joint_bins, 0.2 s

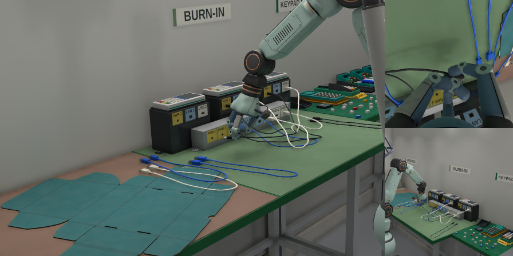R joints -14 8 113 15 33 -48, 448 159 850, 20 24 -95, 61 73 32, 13, tips 0 27 98, 9 2 130, -8 2 129. Torso joints 110. Base. Camera -580 1333 1338, 69 -67 -27, -70 -71 -6

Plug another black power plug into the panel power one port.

123 126 129 109 124 174 0 128 128 128 128 128 128 128 128 128 128 128 128 128
